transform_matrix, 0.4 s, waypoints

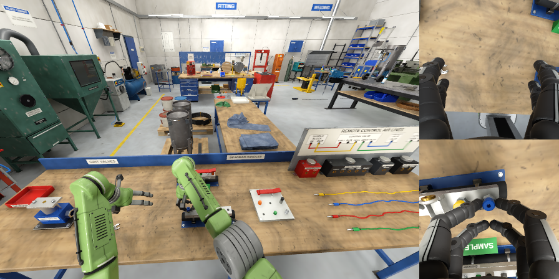R 533 74 98, 0 0 -100, 10 100 0, 17, tips 18 -16 147, 18 16 147, -18 8 144, -18 -8 144. L 516 313 157, 38 -9 -92, 11 -98 14, 126, tips 18 74 147, 18 -74 147, -18 -74 147, -18 74 147. Base. Camera 123 -4 738, 84 -5 -54, -6 -100 0
right matrix: -0.995 0.097 -0.001 0.533 0.097 0.995 0.002 0.074 0.001 0.001 -1.000 0.098; gripper: 0.017; thumb: 0.018 -0.016 0.147; index: 0.018 0.016 0.147; middle: -0.018 0.008 0.144; ring: -0.018 -0.008 0.144
left matrix: 0.918 0.112 0.380 0.516 0.158 -0.983 -0.092 0.313 0.363 0.145 -0.920 0.157; gripper: 0.126; thumb: 0.018 0.074 0.147; index: 0.018 -0.074 0.147; middle: -0.018 -0.074 0.147; ring: -0.018 0.074 0.147
base: 0.000 0.000 0.000

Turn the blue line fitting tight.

right matrix: -0.651 -0.759 -0.003 0.527 -0.759 0.651 -0.003 0.089 0.004 0.001 -1.000 0.098; gripper: 0.021; thumb: 0.018 -0.018 0.147; index: 0.018 0.018 0.147; middle: -0.018 0.015 0.145; ring: -0.018 -0.015 0.145
left matrix: 0.918 0.112 0.380 0.516 0.158 -0.983 -0.092 0.314 0.363 0.145 -0.920 0.157
